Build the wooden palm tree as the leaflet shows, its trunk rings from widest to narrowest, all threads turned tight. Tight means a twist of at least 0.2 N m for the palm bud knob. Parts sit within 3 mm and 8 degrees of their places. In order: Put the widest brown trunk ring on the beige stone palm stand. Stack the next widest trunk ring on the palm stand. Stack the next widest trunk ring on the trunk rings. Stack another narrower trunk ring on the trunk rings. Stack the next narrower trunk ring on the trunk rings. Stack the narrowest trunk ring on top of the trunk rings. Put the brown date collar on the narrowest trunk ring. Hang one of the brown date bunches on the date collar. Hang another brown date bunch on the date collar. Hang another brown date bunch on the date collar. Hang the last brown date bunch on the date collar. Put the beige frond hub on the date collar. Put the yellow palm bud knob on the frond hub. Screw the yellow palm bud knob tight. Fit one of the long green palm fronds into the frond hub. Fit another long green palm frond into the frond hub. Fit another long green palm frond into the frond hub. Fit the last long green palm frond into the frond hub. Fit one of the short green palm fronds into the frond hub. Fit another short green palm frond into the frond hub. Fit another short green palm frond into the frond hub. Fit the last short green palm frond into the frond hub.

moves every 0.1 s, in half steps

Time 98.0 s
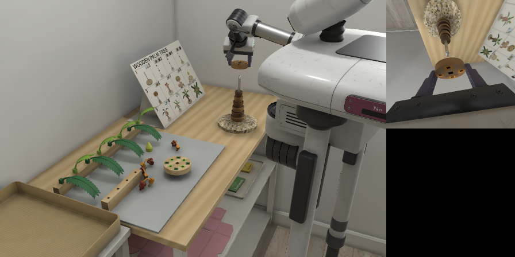C527 R545627630513585551403500525066e607599548

hold
R500500500
hold
R500506500
R500520500502500500500
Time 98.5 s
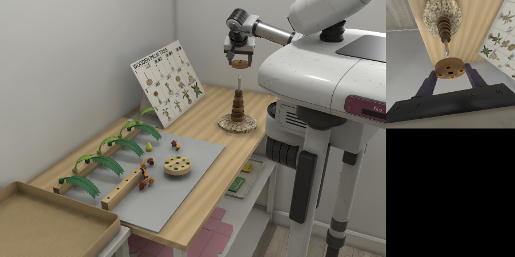C527 R545627630513585551403500525066e607599548

R500536500
R500548500502500500500e513528505
R500550500
R500544500
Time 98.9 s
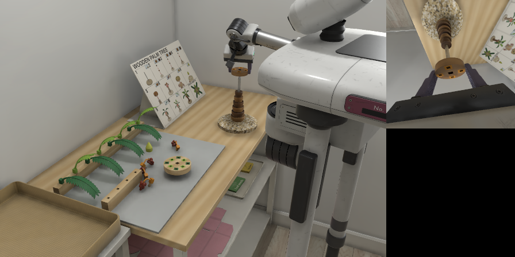C527 R545634630513584552403499525066e610604549

R500532500
R500526500
R500520500
hold
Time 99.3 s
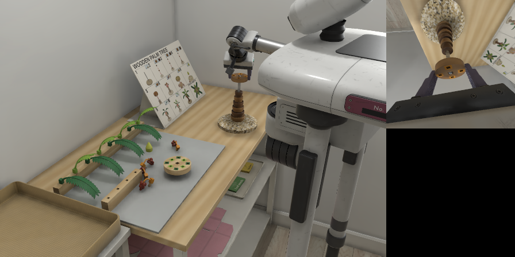C527 R545641630513584552403500525066e611606549

hold
hold
R500510498
R498524498
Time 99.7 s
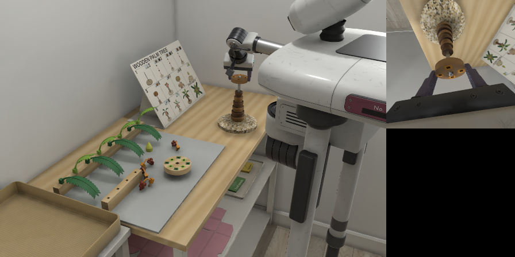C527 R545642630513584553403499525066e611606549

R498544500
R496556497
R496548497
R496534497500500500515
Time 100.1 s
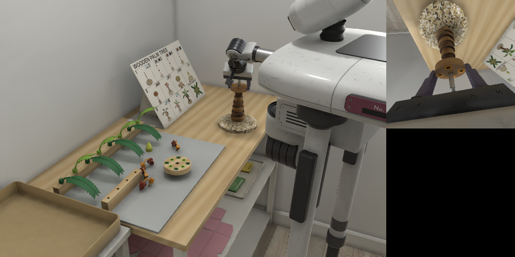C527 R545652630513584553403500525066e612610550

hold
R498506500
hold
hold
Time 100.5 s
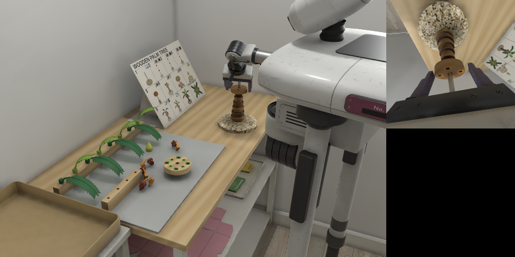C527 R545654630513584553403500525081e612611550

hold
hold
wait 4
R498490489
R494476476
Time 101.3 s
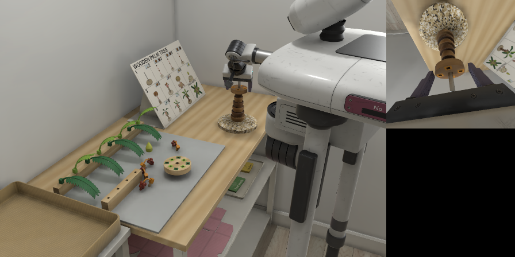C527 R544652629513584553403500525081e612611550

R487458455496502501500
R474450436491504502460e495476495
R456464416480510506460
R440486402472514509460
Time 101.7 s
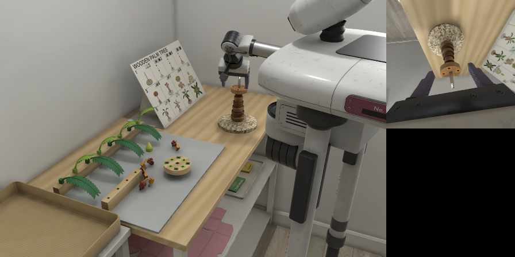C527 R540645617513587547404499528081e611606549

R431504397465516511500
R429514396465518513500
R429522398465518513460
R429528398464518515472
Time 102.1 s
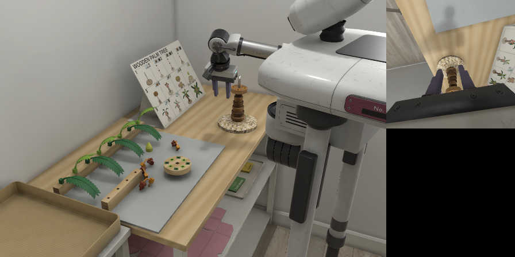C527 R525646596509597524408499540037e603606554

R428532400464518515500e470500516
R430532400464518517500e475498511
R428532400466518518500
R428536400465518520500
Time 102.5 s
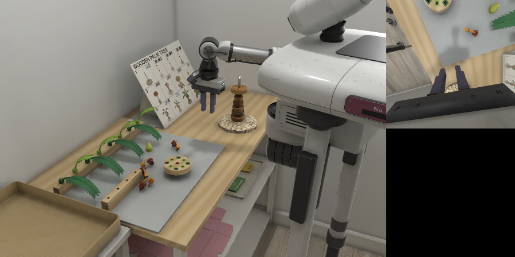C527 R509654573498600497415500553024e598608557

R428538402467518522500
R428538402467518522500
R427540404469516522500
R429542406471516525500
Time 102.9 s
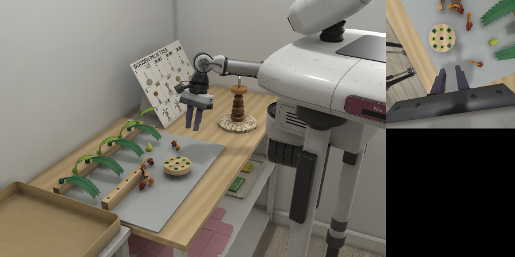C527 R494662553481595476422500563024e594618562

R429544408470518527500
R430544411470518527500
R430546411472518527500
R430548413472518527500
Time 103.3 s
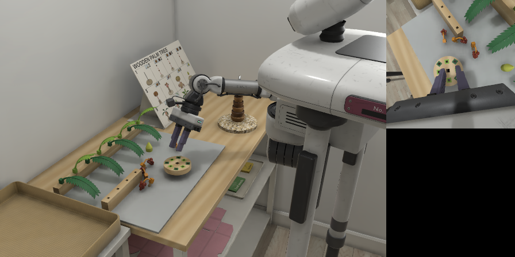C527 R482669537463586464430500571024e592632564

R434548420475516526500
R441546429479516524500
R458536447486512520500
R472524466489508514500
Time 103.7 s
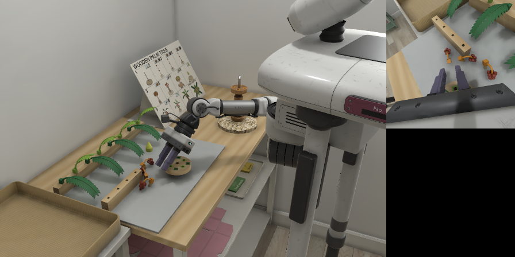C527 R469679521445572456438501578024e589646564

R487512485
hold
hold
hold
R495506495502500502500
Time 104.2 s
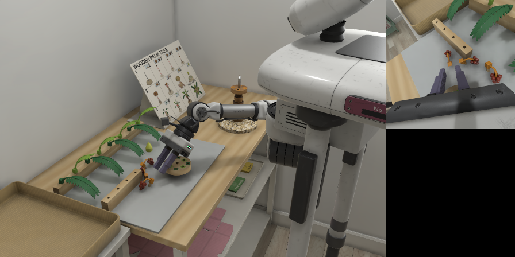C527 R468680520443570456439501579024e589648564

R488514487
R478526479
R472534476
R476530479
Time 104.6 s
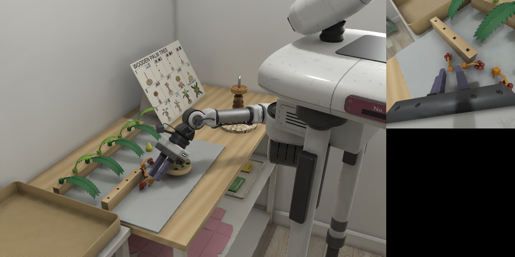C527 R463685516443569456439500579024e585650565

R484520487
R491508494
hold
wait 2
R500498500
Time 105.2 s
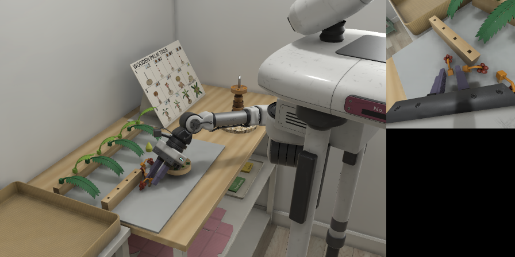C527 R462687515443569456439500579024e582651565

R500496502
hold
hold
hold
R500498500500500502476
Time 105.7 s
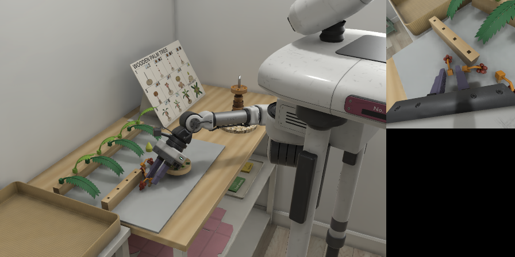C527 R462686515443569456439500579024e582651565

hold
hold
hold
hold
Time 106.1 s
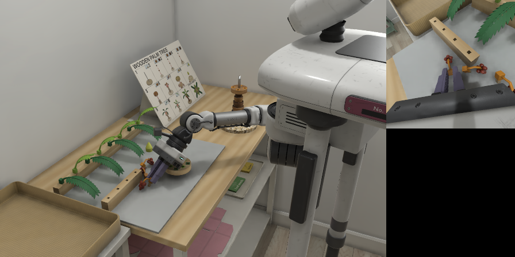C527 R462686515442569456439499579011e582651565

hold
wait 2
R500494500
R500480500
R505458507500502498500
